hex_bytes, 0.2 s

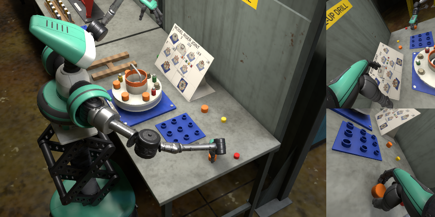R 236 1378 1073, 0 100 -1, 9 1 100, 51, tips 15 14 124, 24 79 125, 6 79 125, -10 40 66, -21 39 60. L -77 1011 1743, -1 100 0, -94 -1 35, 96, tips 15 12 123, 23 -106 124, 7 -106 125, -10 -40 66, -22 -39 60. Base. Camera 2220, 0 70 72, 100 1 0

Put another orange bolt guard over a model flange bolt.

7FE803814800800800A847FF88D801800777801800774800800800800800800800800800800800800800000800800800800800800800800800800800800800800800800800800
